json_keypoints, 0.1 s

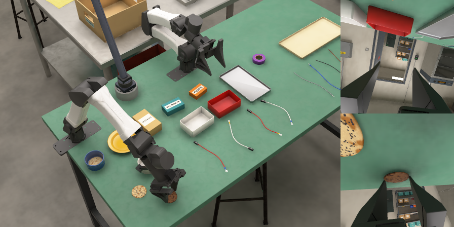R 531 -208 16, 55 17 -82, -30 95 -1, 53. L 262 290 127, 97 -5 -25, 5 100 -2, 75. Camera 1236 -708 1367, -54 41 -73, 65 76 -6
{"right": {"points": [464.2, -228.0, 113.9, 541.6, -243.1, 16.3, 519.6, -173.2, 15.5]}, "left": {"points": [146.1, 295.6, 157.1, 264.4, 337.0, 126.5, 260.0, 242.1, 128.3]}}

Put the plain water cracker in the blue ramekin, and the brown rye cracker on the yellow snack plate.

{"right": {"points": [456.9, -227.7, 139.0, 529.9, -239.6, 37.8, 507.2, -170.7, 39.3]}, "left": {"points": [146.5, 279.2, 165.9, 268.9, 307.9, 136.5, 254.4, 214.0, 138.6]}}
